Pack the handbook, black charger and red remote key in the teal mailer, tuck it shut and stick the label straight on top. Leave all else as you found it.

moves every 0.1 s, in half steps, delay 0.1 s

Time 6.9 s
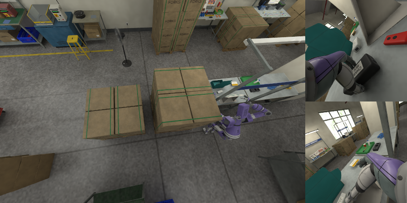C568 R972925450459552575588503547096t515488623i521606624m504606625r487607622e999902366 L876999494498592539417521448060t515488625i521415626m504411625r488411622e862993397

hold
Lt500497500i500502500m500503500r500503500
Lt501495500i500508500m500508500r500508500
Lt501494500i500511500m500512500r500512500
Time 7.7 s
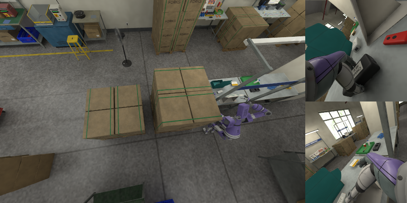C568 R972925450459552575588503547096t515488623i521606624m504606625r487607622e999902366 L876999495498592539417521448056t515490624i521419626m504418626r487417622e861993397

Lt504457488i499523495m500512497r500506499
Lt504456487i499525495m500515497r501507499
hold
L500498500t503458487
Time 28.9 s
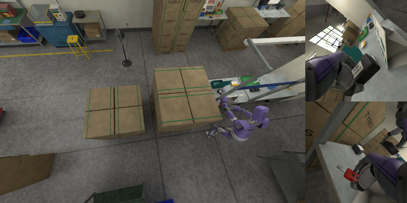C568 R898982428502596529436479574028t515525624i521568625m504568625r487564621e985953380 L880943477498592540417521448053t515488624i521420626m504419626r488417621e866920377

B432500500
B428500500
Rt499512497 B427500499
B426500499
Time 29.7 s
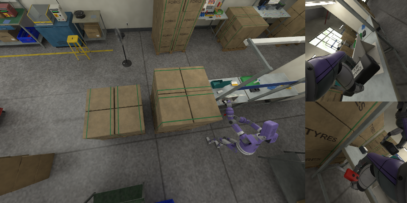C568 R909982371502596529436479574028t514526624i521568625m504569625r487564621e996953324 L891943420498592540417521448053t515488624i521420626m504419626r488417621e878920321

B447500500
B456500500
Lt499472494i500515498 B463500500
B473500500
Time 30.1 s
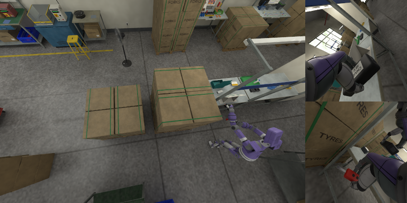C568 R913981349502596529436479574028t514526624i521568625m504569625r487564621e999953302 L896942398498592540417521448053t515488624i521420626m504419626r488417621e882920299

B483500500
B492500500
hold
hold
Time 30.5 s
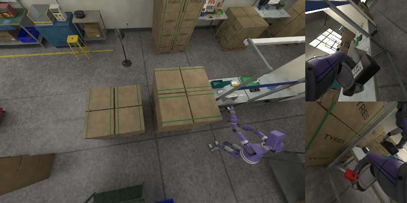C568 R915981341502596529436479574028t514526624i521568625m504569625r487564621e999953294 L897942390498592540417521448053t515488624i521420626m504419626r488417622e883920291

hold
hold
hold
hold
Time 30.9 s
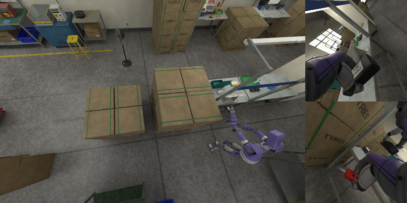C568 R915982342502596529436479574028t514526624i521568625m504569625r487564621e999953294 L897943391498592540417521448053t514488624i521420626m504419626r488417622e883920291

hold
R532494500502504503500 L490504478502488499500
R567486501502510508500 L481512455502476496500
R596482502503514510500 L475522436504468495500
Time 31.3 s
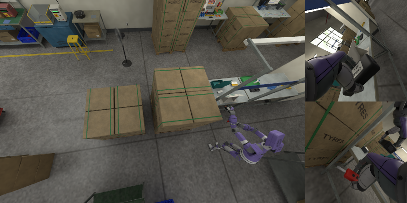C568 R919981342502595530438478575028t514526624i521568625m504569625r487564621e999954294 L895944388496592540420521444053t514488624i521420626m504419626r488417622e882923290

R603478503504514511500 L477516432506466494500
R610480503504514511500e605490470 L473522428504464495500
R609478502504514511500e604482468 L473520428505464493500
R608478503504514511500t501512497i499494499e599478464 L473520428505462493500
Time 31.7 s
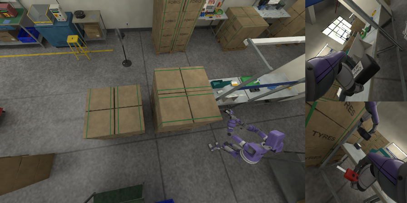C568 R940977342497595532448471580028t514526624i521568625m504569625r487564621e999954289 L890948374490590542437526427053t514488624i521420626m504419626r488417622e875944276

R608480503503516512500e598476458 L473520428503462494500t501472494i500514498m500509498r499504500
R609478504505516513500e595466452 L471518429504462495500
R606480504504514511500 L470520432504464495500
R610480503504514511500 L471522429504462495500
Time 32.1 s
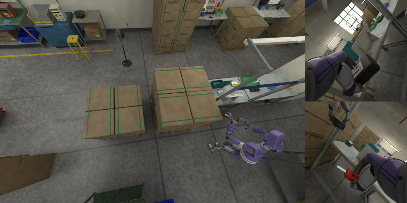C568 R962972344492593536459464584028t515526624i520568625m504569625r487564621e999949280 L885952360483589542460532414053t515488624i521420626m504419625r487417622e874957262

R605480502504514511500 L472520431504464495500
R608478503504516511500 L472520431504462495500e525544439
R600480502504514511500 L472520431503462494500e531540441
R587484503503512510500 L472522431503462494500e534536439
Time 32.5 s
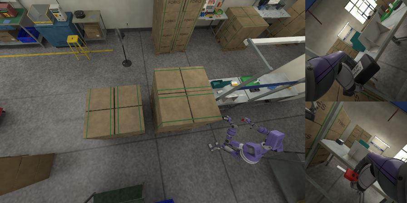C568 R983968344488591540471459586028t515526624i520568625m504569625r487564621e999937269 L879956345476589540484537408053t515488624i521420626m504419625r487417622e877967248

R563488501502508508500 L470520432504462495500e534532439
R533494502 L470522432502462496500
R512498500500502500500 L472520435502464496500
L477518444502470496500e518514451
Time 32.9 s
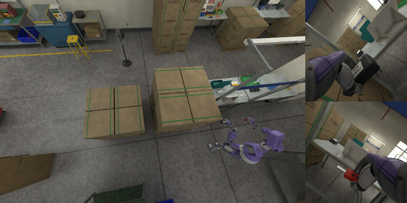C568 R994966345485590541477456587028t515526624i520568625m504569625r487564621e999925262 L874960333470588536507539408053t515488624i521420626m504419625r487417622e884973236

L483512459502478496500e507508464
L490506478502486499500
hold
L500500500498500501500
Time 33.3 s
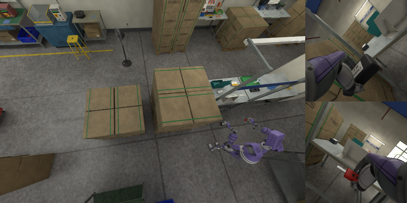C568 R994966345486590541477456587028t515526624i520568625m504569625r487564621e999925262 L870963324467588533523541412053t515488624i521420626m504419625r487417622e886976227

hold
hold
R500500500
B500500504
B500500510
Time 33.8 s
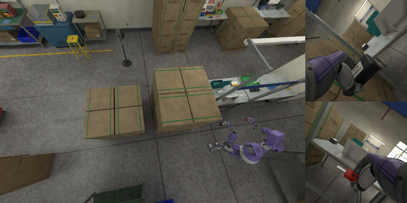C568 R994966345486590541477456587028t515526624i520568625m504569625r487564621e999925262 L870963324467589532523541411053t515488624i521420626m504419625r487417622e886976228

B500501519
B499501526
B498501534
B498501542
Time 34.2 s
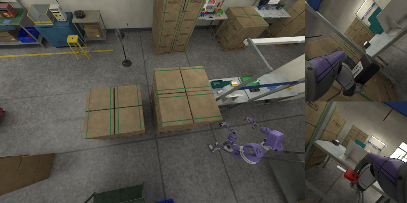C568 R988966346484590541473456586028t515526624i520568625m504569625r487564621e999925267 L865963319465589531527541413053t515488624i521420626m504419625r487417622e886976224

B498502548
B498502555
Li499514498r501504500 B497502561
B497502567
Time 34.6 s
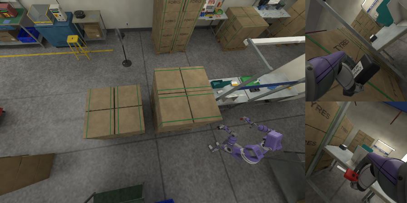C568 R973966348480590539464456582028t515526624i520568625m504569625r487564621e999925281 L853963308462589527536541416053t515488624i521420626m504419625r487417622e885976214

B497502572
B497502577
B497503581
B496503583
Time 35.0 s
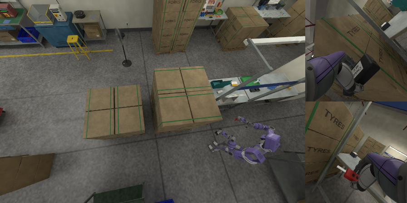C568 R942966347472590533447456572028t515526624i520568625m504569625r487564621e999925299 L834963281457589518554541426053t515488624i521420626m504419625r487418622e886976198

B496503585
B496503587
B496503587
B496502589
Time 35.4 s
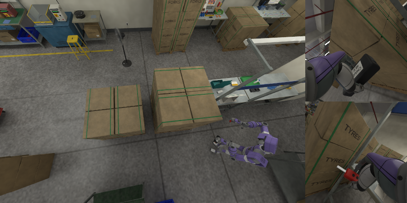C568 R910966338464590525431456557028t515526624i520568625m504569625r487564621e999925316 L821963248454589507570541441053t515488624i521420626m504419625r487418622e891976180

Rt499512497m501495498r501499500 B496502590
B496503588
B496503586
B497503583
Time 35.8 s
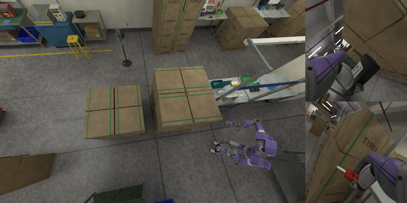C568 R883966324460590517420456541028t515526624i520568625m504569625r488564622e991925327 L817963216454589496581541458053t515488624i521420626m504419625r487418622e901976163

Rt500508498i500496499m500497499 B497502581
B497502577
B497502571
B497502565
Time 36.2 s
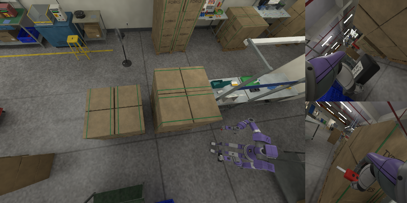C568 R856966299457590506412456518028t514525624i521568625m504569625r488564622e963925331 L820963178456589484589541481053t515488624i521420626m504419625r487418622e914976151

B497502561
B498502556
B498502549
B498502541
